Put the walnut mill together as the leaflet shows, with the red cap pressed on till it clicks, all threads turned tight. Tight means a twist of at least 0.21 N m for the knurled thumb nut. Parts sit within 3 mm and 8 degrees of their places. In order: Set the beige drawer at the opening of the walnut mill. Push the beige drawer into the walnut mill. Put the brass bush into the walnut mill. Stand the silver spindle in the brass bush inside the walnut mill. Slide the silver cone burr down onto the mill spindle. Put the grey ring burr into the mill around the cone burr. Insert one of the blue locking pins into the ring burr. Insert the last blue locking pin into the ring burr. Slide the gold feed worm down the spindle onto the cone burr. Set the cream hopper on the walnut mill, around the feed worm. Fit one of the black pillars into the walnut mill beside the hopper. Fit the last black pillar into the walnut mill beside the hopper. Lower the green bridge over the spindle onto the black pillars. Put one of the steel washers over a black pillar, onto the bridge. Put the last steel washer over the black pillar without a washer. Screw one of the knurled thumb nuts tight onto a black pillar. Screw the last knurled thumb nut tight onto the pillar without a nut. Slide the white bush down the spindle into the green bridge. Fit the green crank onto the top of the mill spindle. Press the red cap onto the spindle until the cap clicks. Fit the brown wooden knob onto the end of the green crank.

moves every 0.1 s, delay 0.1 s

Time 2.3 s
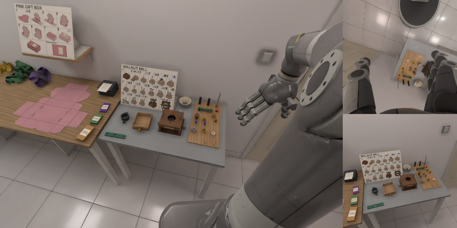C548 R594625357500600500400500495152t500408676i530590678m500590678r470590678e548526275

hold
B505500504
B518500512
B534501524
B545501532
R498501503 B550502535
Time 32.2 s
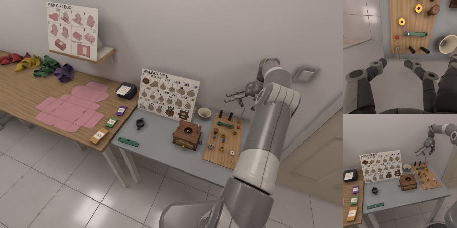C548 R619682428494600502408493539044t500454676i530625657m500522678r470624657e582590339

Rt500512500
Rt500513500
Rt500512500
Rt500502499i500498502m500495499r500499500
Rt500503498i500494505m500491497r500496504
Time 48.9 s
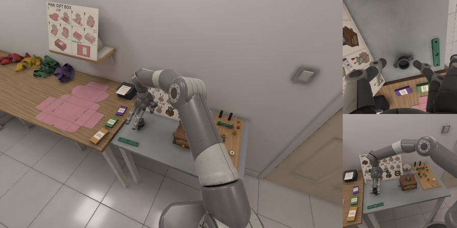C548 R459698422499600498435498424071t500452676i530624657m500546678r470624657e513588348

R470530509501497500500
R481524507501498501500
R491518504501499501500
R497509502
hold
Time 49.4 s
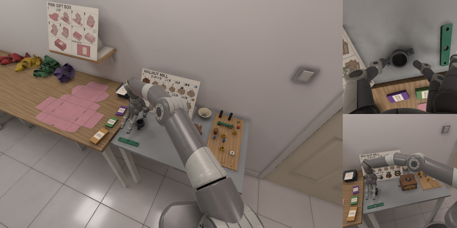C548 R447711425499600498439498421071t500452676i530624657m500546678r470624657e500610349

hold
hold
R500506500
R500512499500499500500
R500514499
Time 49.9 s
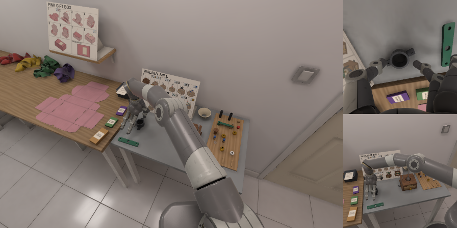C548 R447713426499600498439498421071t500452676i530624657m500546678r470624657e500611349

R500510500
R500506500
hold
hold
hold
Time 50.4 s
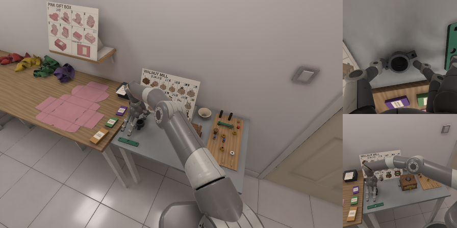C548 R447717426499600498439498420071t500452676i530624657m500546678r470624657e499615349

hold
Rt500504500m500496500
Rt500512500m500488500
Rt500512500m500488500
Rt500501500m500498500
Rt500503499i500498502m500496499r500498502
Rt500506498i500493506m500490497r500493506
R500498500t500510498i500493506m500486497
